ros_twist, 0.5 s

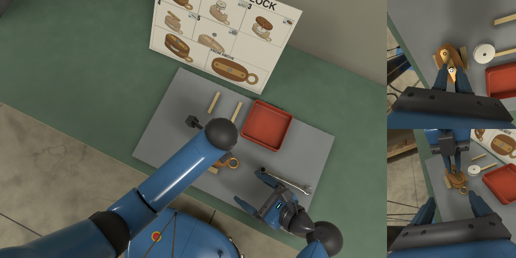R 394 -67 119, 21 77 -60, 97 -26 0, 80. L 448 63 82, 0 0 -100, 90 -44 0, 22. Base. Camera 279 55 950, 23 10 -97, 44 -90 1

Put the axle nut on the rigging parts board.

right_twist: {linear: {x: 0.000, y: 0.000, z: 0.000}, angular: {x: 0.00, y: 0.00, z: 0.00}}
right_gripper: {position: 0.080}
left_twist: {linear: {x: 0.001, y: 0.000, z: 0.000}, angular: {x: 0.00, y: 0.01, z: -1.30}}
left_gripper: {position: 0.000}
cmd_vel: {linear: {x: 0.000, y: 0.000}, angular: {z: 0.000}}
